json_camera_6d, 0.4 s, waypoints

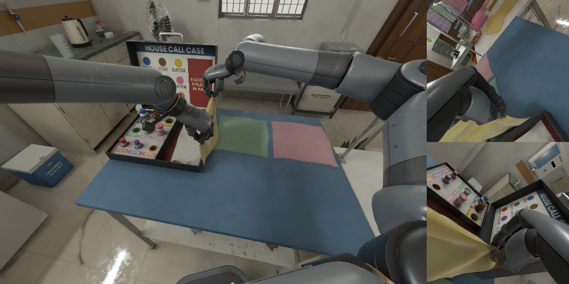R -3 -193 630, -6 49 87, -93 -33 12, 0, tips 17 40 122, 24 55 125, 6 52 123, -14 43 56. L -39 -8 524, 3 52 85, -99 -8 9, 0, tips 16 -40 124, 24 -48 124, 6 -50 126, -14 -43 56. Base. Head -11 46. Camera 519, 0 -70 -72
{"right": {"position": [-0.003, -0.193, 0.630], "rotation": [-0.349, 0.803, -0.484, -0.935, -0.333, 0.122], "gripper": 0.000, "thumb": [0.017, 0.040, 0.122], "index": [0.024, 0.055, 0.125], "middle": [0.006, 0.052, 0.123], "ring": [-0.014, 0.043, 0.056]}, "left": {"position": [-0.039, -0.008, 0.524], "rotation": [-0.115, 0.850, -0.514, -0.993, -0.080, 0.089], "gripper": 0.000, "thumb": [0.016, -0.040, 0.124], "index": [0.024, -0.048, 0.124], "middle": [0.006, -0.050, 0.126], "ring": [-0.014, -0.043, 0.056]}, "base": [0.000, 0.000, 0.000], "head": [-0.200, 0.799]}

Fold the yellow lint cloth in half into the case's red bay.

{"right": {"position": [-0.038, -0.189, 0.643], "rotation": [-0.358, 0.803, -0.476, -0.931, -0.345, 0.119], "gripper": 0.000, "thumb": [0.019, 0.051, 0.118], "index": [0.023, 0.046, 0.122], "middle": [0.006, 0.047, 0.121], "ring": [-0.013, 0.042, 0.057]}, "left": {"position": [-0.072, -0.004, 0.537], "rotation": [-0.115, 0.849, -0.515, -0.993, -0.081, 0.088], "gripper": 0.000, "thumb": [0.019, -0.059, 0.117], "index": [0.023, -0.039, 0.120], "middle": [0.006, -0.040, 0.120], "ring": [-0.013, -0.043, 0.056]}, "base": [0.000, 0.000, 0.000], "head": [-0.200, 0.799]}
